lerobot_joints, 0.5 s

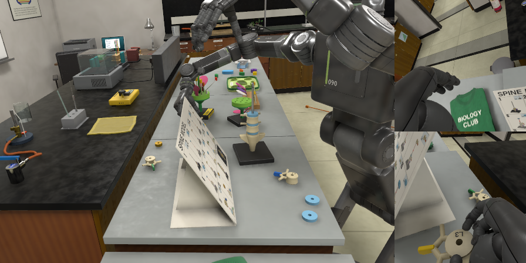R joints 46 85 -66 71 143 -63 -48, 376 -506 132, -18 46 -87, 93 37 0, 24, tips 16 20 107, 16 73 108, 7 45 65, -10 42 58, -22 41 52. L joints 108 6 -58 73 62 -111 56, 500 -5 522, 0 0 -100, -100 0 0, 96, tips 15 12 123, 21 -106 124, 4 -106 125, -13 -107 122, -28 -104 102. Torso joints 388. Base. Camera 868 685 638, -36 -84 -40, -90 42 -7
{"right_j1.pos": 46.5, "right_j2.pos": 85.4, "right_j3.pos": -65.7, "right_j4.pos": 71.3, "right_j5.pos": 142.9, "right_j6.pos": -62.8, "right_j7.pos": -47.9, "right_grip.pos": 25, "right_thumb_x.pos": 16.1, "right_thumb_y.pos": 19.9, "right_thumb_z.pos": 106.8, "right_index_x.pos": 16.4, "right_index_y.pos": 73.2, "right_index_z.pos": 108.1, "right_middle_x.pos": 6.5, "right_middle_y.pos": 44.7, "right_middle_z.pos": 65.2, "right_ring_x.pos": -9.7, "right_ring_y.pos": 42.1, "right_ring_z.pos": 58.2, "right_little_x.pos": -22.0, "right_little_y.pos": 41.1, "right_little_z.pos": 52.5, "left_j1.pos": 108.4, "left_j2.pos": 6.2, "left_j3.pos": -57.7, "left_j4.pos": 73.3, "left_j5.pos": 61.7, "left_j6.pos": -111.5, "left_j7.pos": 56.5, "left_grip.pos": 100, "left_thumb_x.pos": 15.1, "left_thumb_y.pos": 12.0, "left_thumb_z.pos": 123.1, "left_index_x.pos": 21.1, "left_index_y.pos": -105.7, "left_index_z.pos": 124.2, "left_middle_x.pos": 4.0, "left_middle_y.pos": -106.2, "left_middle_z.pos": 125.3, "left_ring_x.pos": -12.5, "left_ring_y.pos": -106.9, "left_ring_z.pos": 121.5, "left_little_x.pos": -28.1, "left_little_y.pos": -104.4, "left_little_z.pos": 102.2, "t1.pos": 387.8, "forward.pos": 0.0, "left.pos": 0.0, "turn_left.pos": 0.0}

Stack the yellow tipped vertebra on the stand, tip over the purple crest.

{"right_j1.pos": 53.4, "right_j2.pos": 82.7, "right_j3.pos": -60.1, "right_j4.pos": 76.1, "right_j5.pos": 132.9, "right_j6.pos": -90.6, "right_j7.pos": -57.0, "right_grip.pos": 9, "right_thumb_x.pos": 16.9, "right_thumb_y.pos": 29.4, "right_thumb_z.pos": 104.1, "right_index_x.pos": 17.6, "right_index_y.pos": 64.9, "right_index_z.pos": 105.5, "right_middle_x.pos": 6.5, "right_middle_y.pos": 44.7, "right_middle_z.pos": 64.1, "right_ring_x.pos": -10.2, "right_ring_y.pos": 42.6, "right_ring_z.pos": 57.1, "right_little_x.pos": -21.8, "right_little_y.pos": 41.7, "right_little_z.pos": 51.4, "left_j1.pos": 108.3, "left_j2.pos": 6.2, "left_j3.pos": -57.7, "left_j4.pos": 73.3, "left_j5.pos": 61.7, "left_j6.pos": -111.5, "left_j7.pos": 56.5, "left_grip.pos": 100, "left_thumb_x.pos": 15.1, "left_thumb_y.pos": 12.0, "left_thumb_z.pos": 123.1, "left_index_x.pos": 21.1, "left_index_y.pos": -105.7, "left_index_z.pos": 124.2, "left_middle_x.pos": 4.0, "left_middle_y.pos": -106.2, "left_middle_z.pos": 125.3, "left_ring_x.pos": -12.5, "left_ring_y.pos": -106.9, "left_ring_z.pos": 121.5, "left_little_x.pos": -28.1, "left_little_y.pos": -104.4, "left_little_z.pos": 102.2, "t1.pos": 387.8, "forward.pos": 0.1, "left.pos": 0.0, "turn_left.pos": 0.0}
